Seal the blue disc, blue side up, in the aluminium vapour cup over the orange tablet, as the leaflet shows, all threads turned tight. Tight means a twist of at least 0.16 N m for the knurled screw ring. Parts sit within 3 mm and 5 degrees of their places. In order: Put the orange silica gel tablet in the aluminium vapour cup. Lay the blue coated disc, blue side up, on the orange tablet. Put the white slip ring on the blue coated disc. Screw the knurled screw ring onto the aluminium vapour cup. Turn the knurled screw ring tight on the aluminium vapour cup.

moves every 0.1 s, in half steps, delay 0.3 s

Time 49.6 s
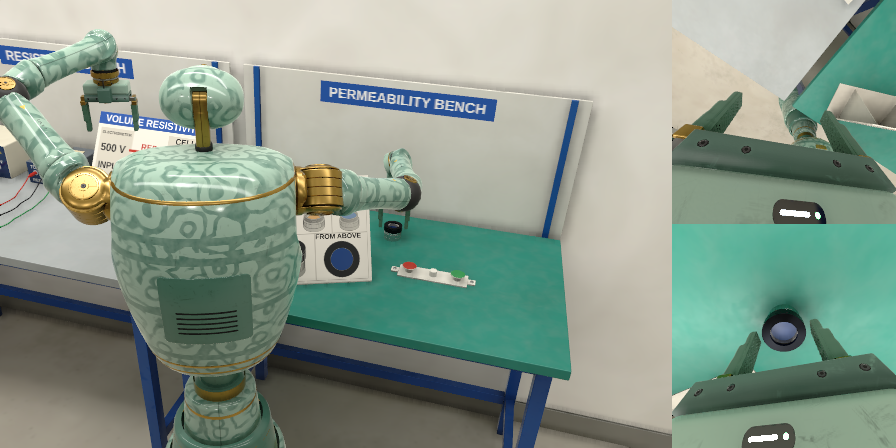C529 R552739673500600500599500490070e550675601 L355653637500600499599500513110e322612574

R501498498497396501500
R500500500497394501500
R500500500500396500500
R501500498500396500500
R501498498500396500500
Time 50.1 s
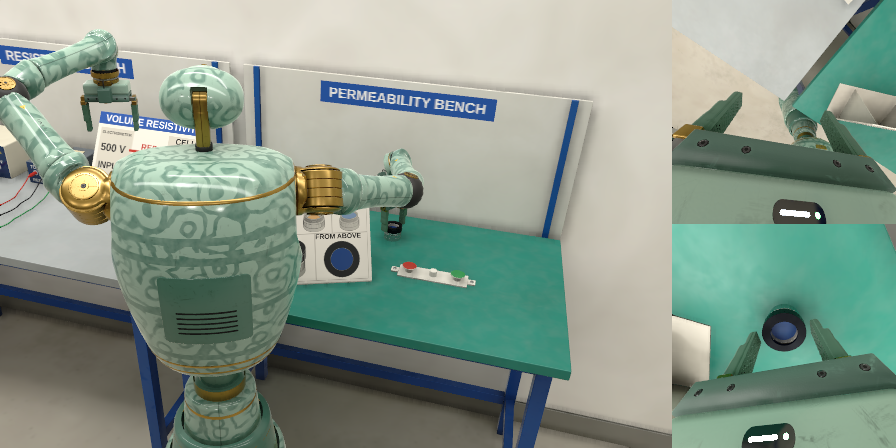C529 R552739673500600500568500573070e551673601 L356653637500600499599500513110e322612574

R500498500499398502500
R500500500497396501500
R500500500500396500500
R499500497500396500500
R501498498500394500500
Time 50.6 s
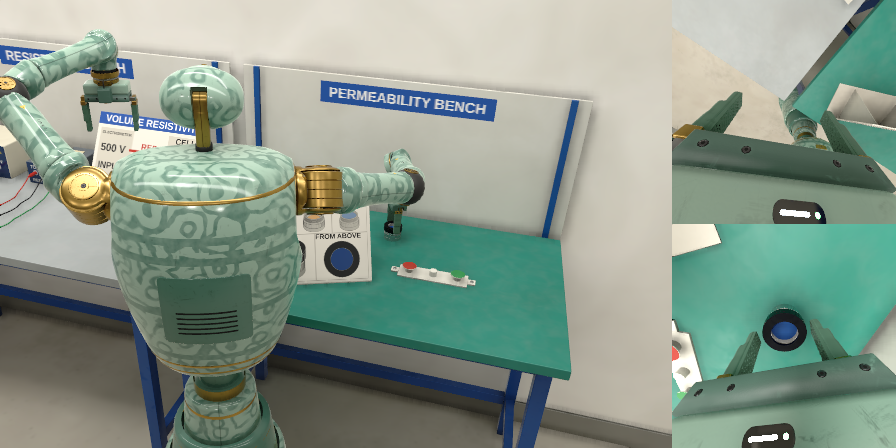C529 R552739673500600500475500597070e551670602 L356653637500600499599500513110e322612574

R500498500500396500500
R500500500498398499500
R500498500497396501500
R501498498499396502500
R501500498499396502500
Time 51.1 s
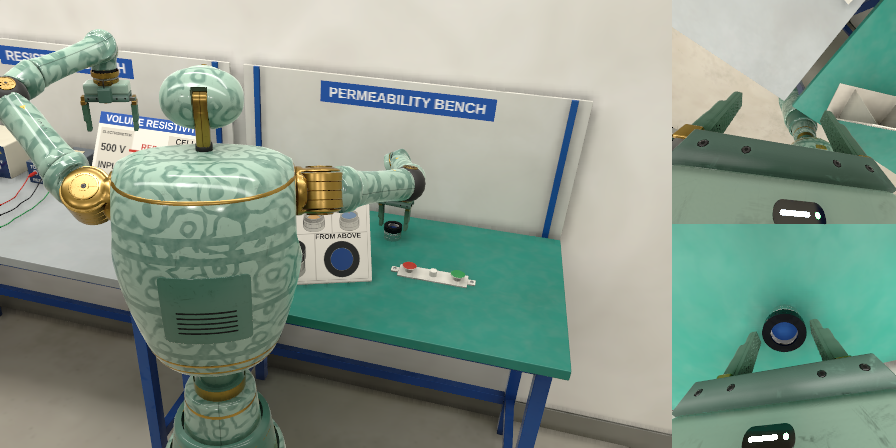C529 R552739673500600500402500520070e552668602 L355653637500600499599500513110e322612574

R501498498500396500500
R498498499500396500500
R500500500497396501500
R500500500497394501500
R501500498500396500500
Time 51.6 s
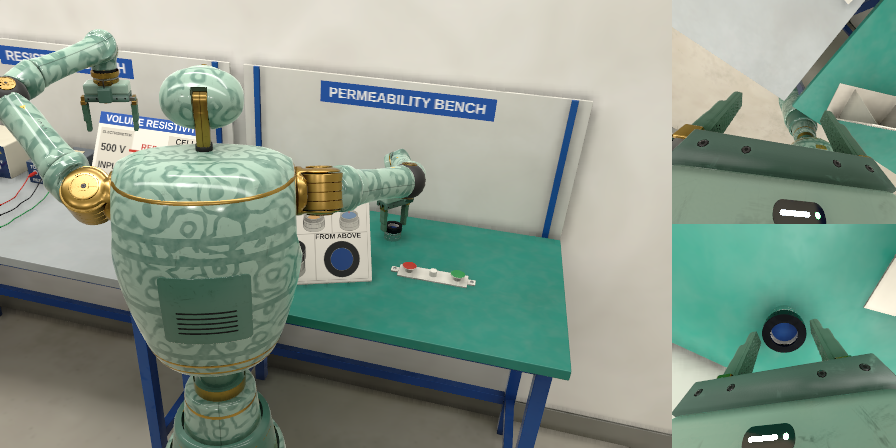C529 R552739673500600500424500435070e552666602 L356653637500600499599500513110e322612574

R499498497500396500500
R498498499499398502500
R500500500497396501500
R500500500498404499500
R501498498500440500500
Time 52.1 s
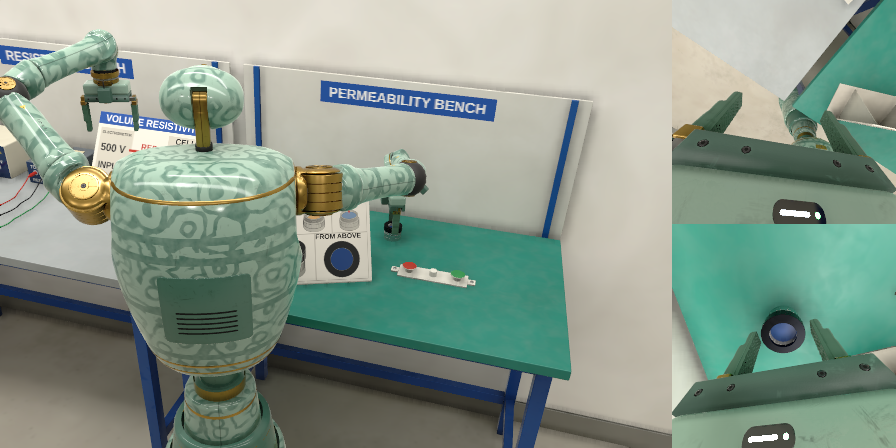C529 R552739673500600500514500401070e552665603 L356653637500600499599500513110e322612574

hold
hold
hold
R500500500500500500476 L513508506506506496500
L529518513512512492491
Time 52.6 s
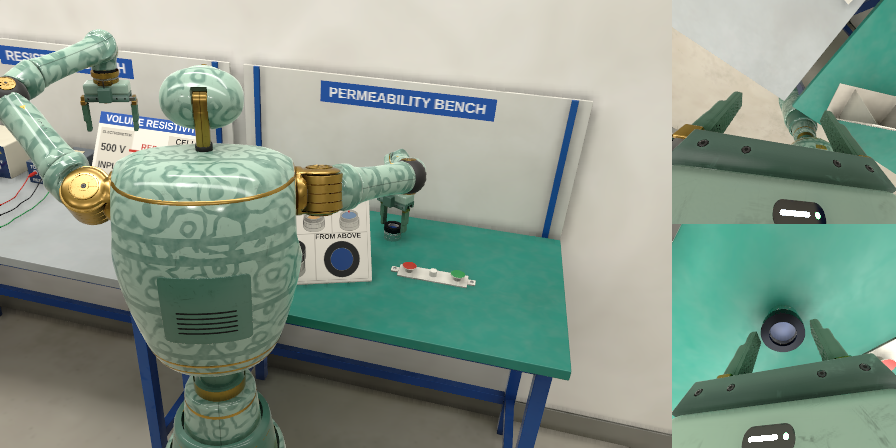C529 R552739673500600500573500431070e552664603 L356653637500600499599500513110e322612574

R500506500 L550532524521522487500
R500510500500508500500 L571544533530530482492
R500512500500544500500 L582552538533534480500
R500512500500584500500 L588554543534536478493
R500512500500602500500 L588552543536536478500
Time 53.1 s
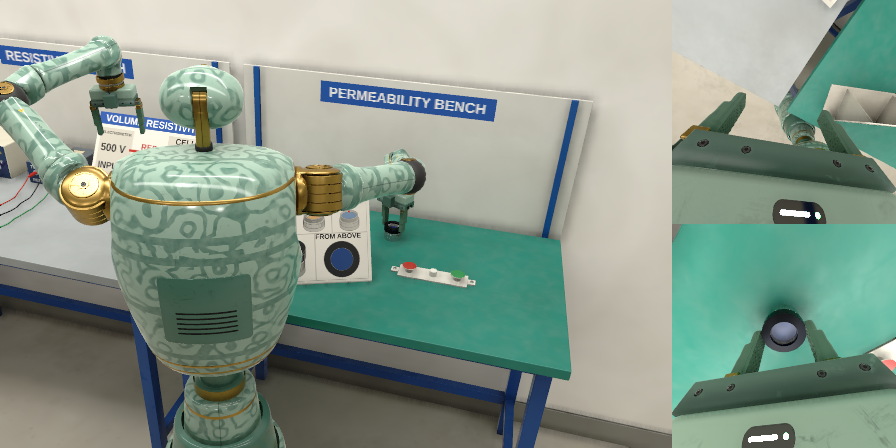C529 R552739673500600500572500431056e551664603 L364658641508599511600492500094e319619576

R501512498502606501500 L589552541536536477493
R501512498503604499500 L588550539536536477500
R500512500501606498500 L591550538536538477500
R500510500500606500500 L591550538536536477500
R500510500503606499500 L591550538536536477500
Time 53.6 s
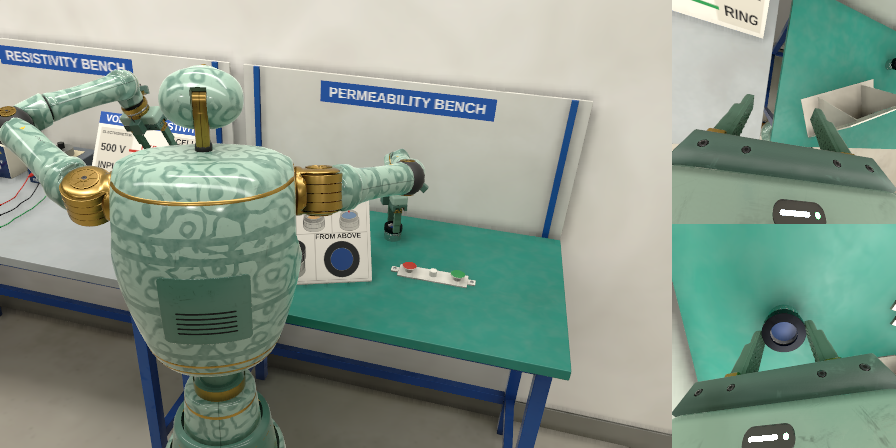C529 R552739673500600500498500400057e551665603 L388673652535587534590478462080e318637583

R500510500503606499500e501518494 L590550535536536477500e524578526
R500510500503604499500 L587550531536536478500
R500510500503606499500 L587550531536536478500
R500510500501606498500 L587552531536536477500
R500510500501606498500 L585552531534536478500
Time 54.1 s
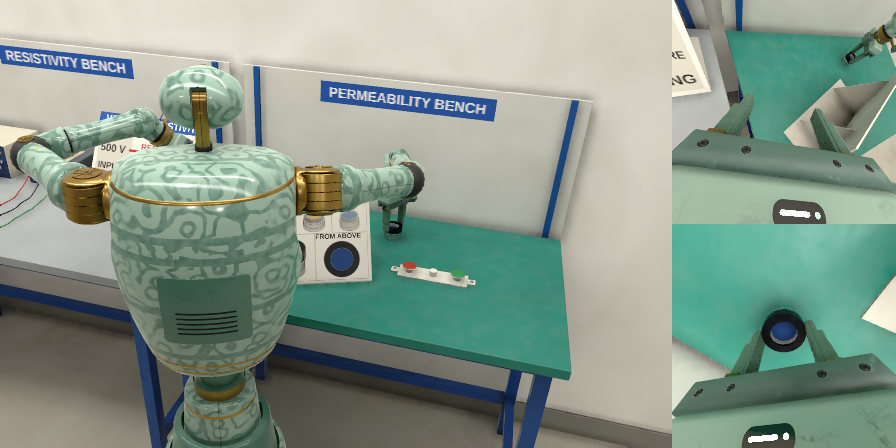C529 R552739673500600500414499448057e551668603 L413687661566563541565480427080e324658591

R500510500501606498500 L578548527533532480500
R501510498501604498500 L559536519525524483500
R499510497501606498500 L538526512516516489500
R498510499501606498500 L519512506509506495500
R498510499500604500500
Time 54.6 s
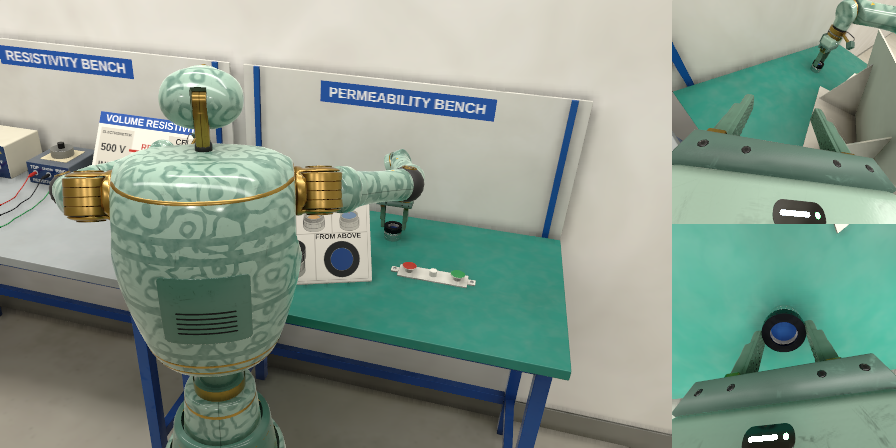C529 R552739673499600500406499535057e551669602 L433698669587538532537495407080e339680595

R498510499500604500500
R500508500498606499500
R500508500500606500500
R500508500500606500500
R500508500500606500500
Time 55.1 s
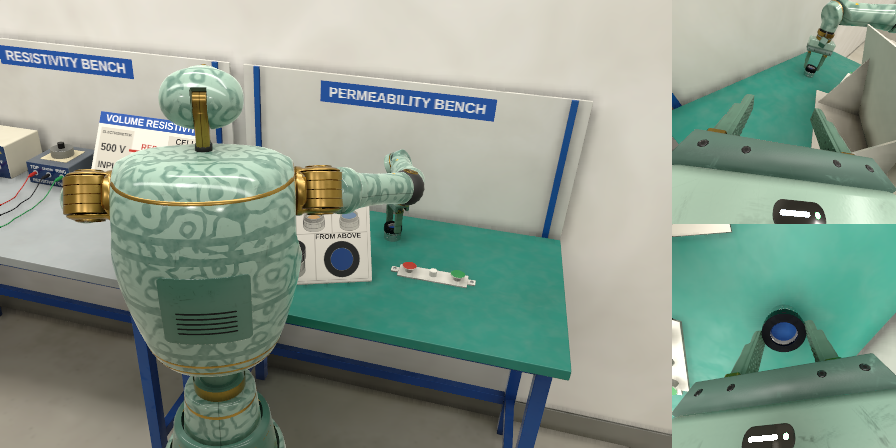C529 R552740673500600501480499598056e551671601 L438701670590531529530500405080e346687595

R500508500501606498500
R500508500500604500500
R500508500502606501500
R500508500503606499500
R500508500501598498500
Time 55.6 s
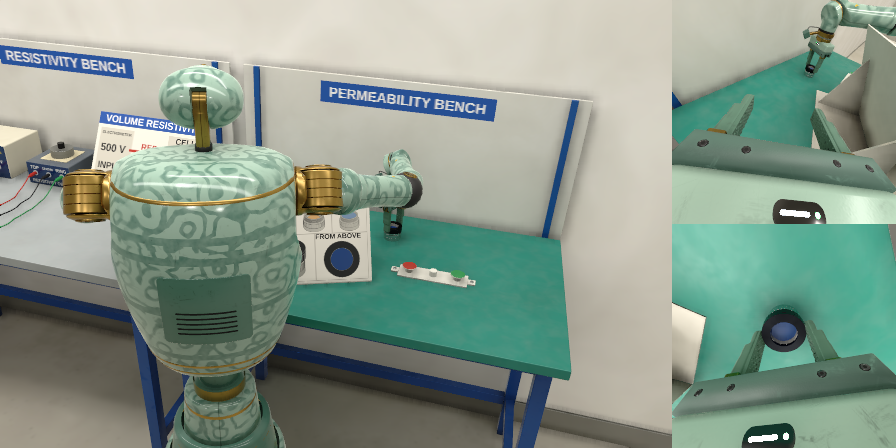C529 R552740673500600500579500562056e550674602 L438701670590531529531500405080e346687595

R500508500500562500500
hold
R501506498501504498500
hold
hold
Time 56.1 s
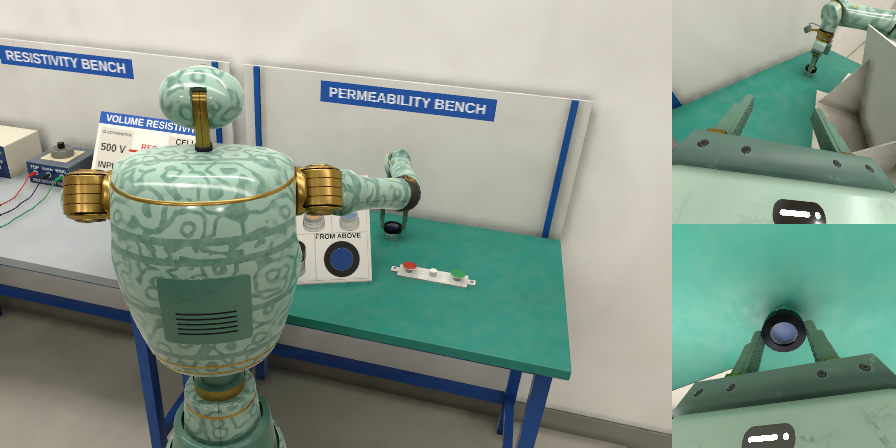C529 R552740673499600500600501491056e549675601 L438701670590531529531500405080e346687595

R500498500
R500488500500498500500
R500482500500488500500
R501478498500472500500
R501470498500448500500
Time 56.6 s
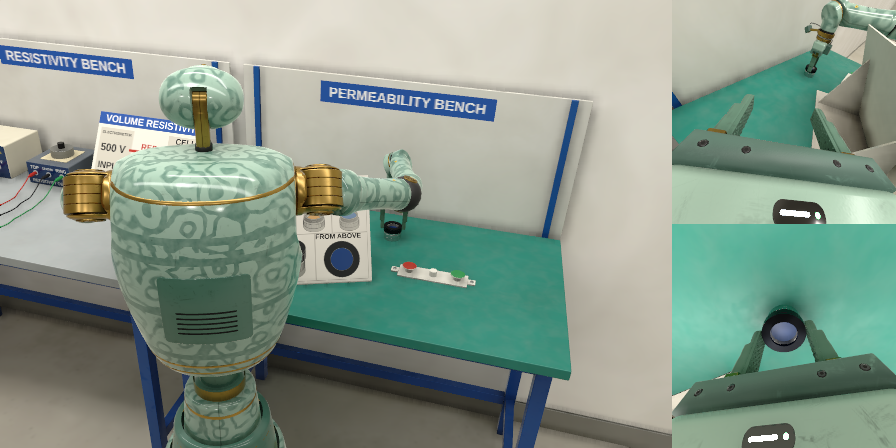C529 R552740673500600500599500489056e550675601 L438702670590531529531500405080e346687595

R500464500498430499500
R496464498498420499500
R486464498499418502500
R461460500499418502500
R432460501500420500500
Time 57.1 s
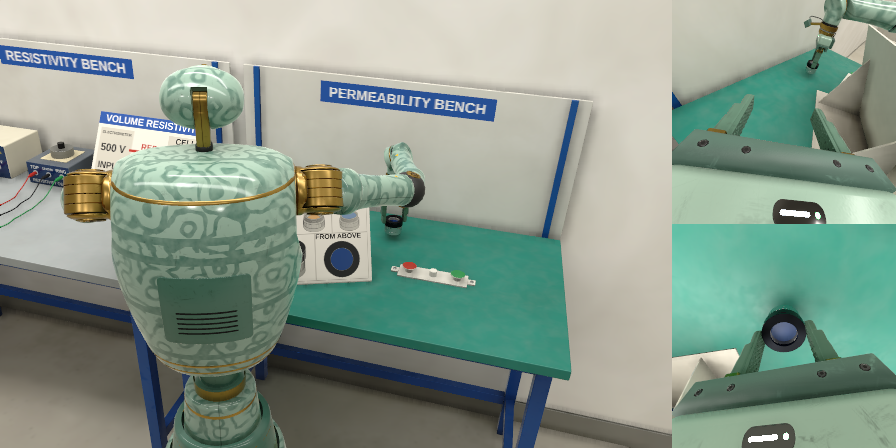C529 R552732673500600500594500534056e552670601 L438701671590531529531500405080e346687595

R411464498500426500500
R400468498497430501500
R397470501497432501500
R394470502500430500500
R397470501500430500500
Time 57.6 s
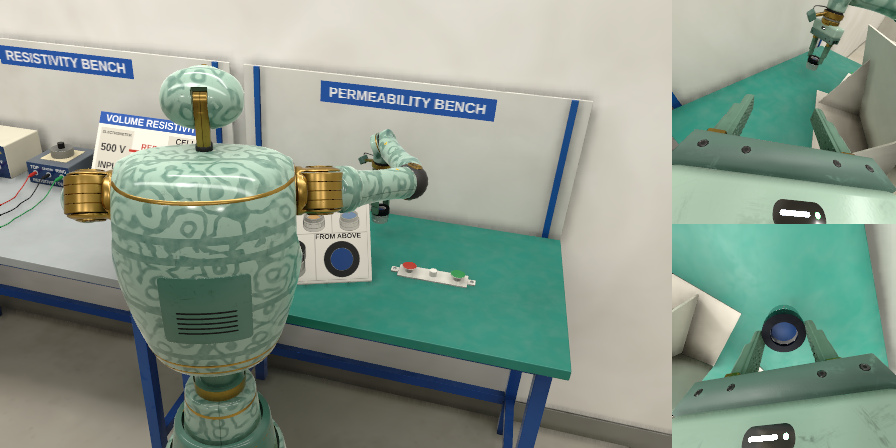C529 R538723673500600501550499586056e553666601 L438702671590531529531500405080e346687595

R398470499499430502500
R398470499499432502500
R397470501499432502500
R399470502500432500500
R397470501500432500500
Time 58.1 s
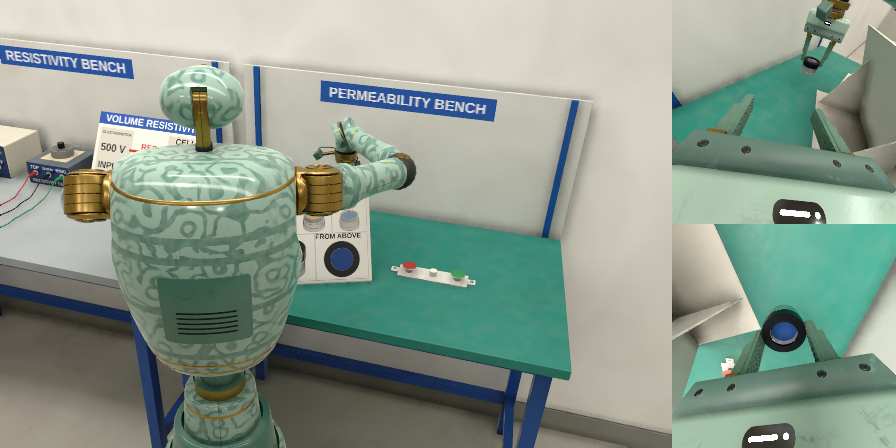C529 R510715673500600500485500599056e545663610 L438702670590531529531500405080e346687595

R397470501500430500500
R400470500499432502500
R397470501499430502500
R397470501502430501500
R400470500502434501500
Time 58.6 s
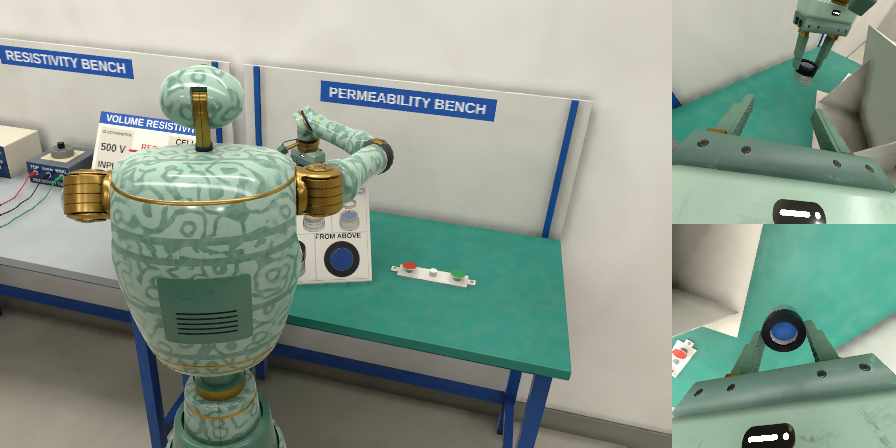C529 R481707674501600500426501568056e530657620 L438702671590531529531500405080e346687595

R409470499500438500500e423482516
R431478498500452500500e439488510
R456486500502470501500
R480492500502486501500
hold
